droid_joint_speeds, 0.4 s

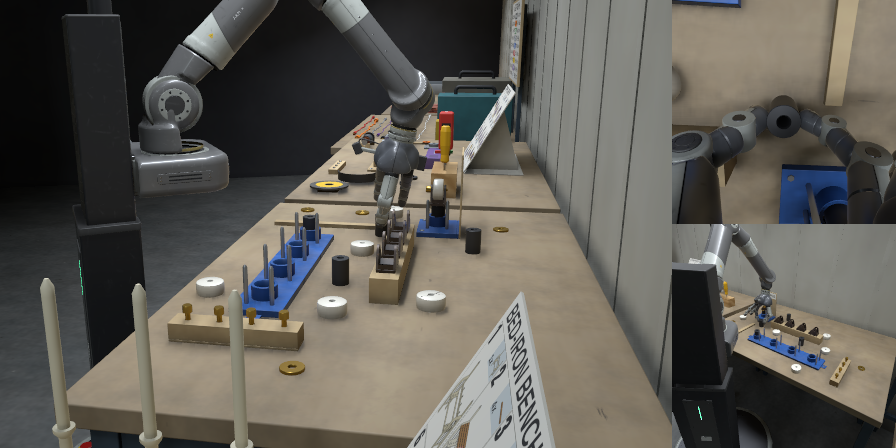R joints 5 36 -25 108 3 62 -114, 486 -186 49, -17 12 -98, 55 84 0, 26, tips 0 -26 175, 30 121 160, 0 23 178, -30 120 161. Torso joints 767. Base. Camera -207 -1558 443, 37 89 -26, 92 -39 -1

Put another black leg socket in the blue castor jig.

[-0.07, -0.26, -0.17, 0.20, -0.07, 0.03, 0.27, 0.93, 0.000, 0.012, -0.005, 0.000, -0.024, 0.016, 0.000, -0.016, -0.008, 0.000, -0.024, 0.016, 0.000, 0.000, 0.000, 0.000]
